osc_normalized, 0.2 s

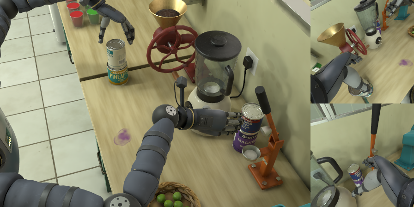R 748 -105 243, 63 53 -57, 70 -70 13, 96, tips 15 -9 124, 21 102 125, 4 102 125, -13 102 122, -28 100 104. L 530 348 250, -9 -24 -97, -94 34 0, 96, tips 15 8 124, 21 -102 125, 4 -102 126, -13 -103 122, -27 -100 105. Camera 302 -777 1076, 23 66 -71, 95 -32 0

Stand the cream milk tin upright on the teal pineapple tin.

[0.000, 0.000, 0.000, 0.000, 0.000, 0.000, -1.00, 0.000, 0.000, 0.000, 0.000, 0.000, 0.000, 0.000, 0.000, 0.000, 0.000, 0.000, 0.000, 0.000, 0.000, 0.000, -0.015, -0.081, 0.071, 0.000, 0.000, 0.000, -1.00, 0.000, 0.000, 0.000, 0.000, 0.000, 0.000, 0.000, 0.000, 0.000, 0.000, 0.000, 0.000, 0.000, 0.000, 0.000]
